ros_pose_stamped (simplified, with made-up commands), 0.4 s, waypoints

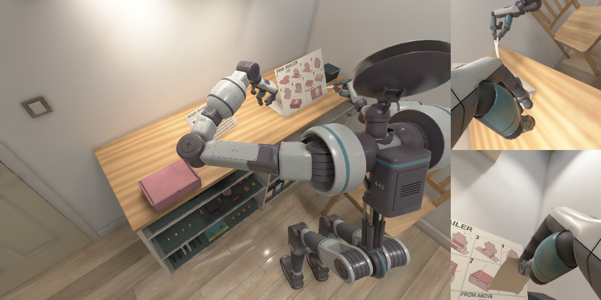R 675 -283 1033, 91 19 -38, 41 -17 90, 0, tips 21 50 152, 26 65 155, 8 56 79. L 627 184 1045, 21 0 -98, -1 100 0, 12, tips 21 -42 153, 30 -74 155, 6 -74 154. Base. Camera -321 639 1839, 64 -16 -75, -25 -97 -1
right_pose: {position: {x: 0.6747, y: -0.2831, z: 1.0329}, orientation: {x: 0.600, y: 0.573, z: 0.474, w: 0.296}}
right_gripper: {position: 0.0000}
right_thumb: {thumb_x: 0.0214, thumb_y: 0.0498, thumb_z: 0.1522}
right_index: {index_x: 0.0258, index_y: 0.0645, index_z: 0.1547}
right_middle: {middle_x: 0.0084, middle_y: 0.0557, middle_z: 0.0790}
left_pose: {position: {x: 0.6271, y: 0.1845, z: 1.0454}, orientation: {x: -0.004, y: 0.994, z: 0.000, w: 0.105}}
left_gripper: {position: 0.0122}
left_thumb: {thumb_x: 0.0213, thumb_y: -0.0416, thumb_z: 0.1528}
left_index: {index_x: 0.0300, index_y: -0.0742, index_z: 0.1545}
left_middle: {middle_x: 0.0061, middle_y: -0.0743, middle_z: 0.1545}
base: {forward: 0.0000, left: 0.0000, turn_left: 0.000}

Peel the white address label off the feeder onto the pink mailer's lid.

right_pose: {position: {x: 0.6462, y: -0.2275, z: 1.0329}, orientation: {x: 0.617, y: 0.556, z: 0.465, w: 0.306}}
right_gripper: {position: 0.0003}
right_thumb: {thumb_x: 0.0244, thumb_y: 0.0598, thumb_z: 0.1492}
right_index: {index_x: 0.0273, index_y: 0.0541, index_z: 0.1507}
right_middle: {middle_x: 0.0084, middle_y: 0.0557, middle_z: 0.0789}
left_pose: {position: {x: 0.6272, y: 0.1845, z: 1.0453}, orientation: {x: -0.004, y: 0.994, z: -0.001, w: 0.105}}
left_gripper: {position: 0.0126}
left_thumb: {thumb_x: 0.0213, thumb_y: -0.0411, thumb_z: 0.1529}
left_index: {index_x: 0.0300, index_y: -0.0743, index_z: 0.1545}
left_middle: {middle_x: 0.0061, middle_y: -0.0742, middle_z: 0.1545}
base: {forward: 0.0000, left: -0.0001, turn_left: 0.000}
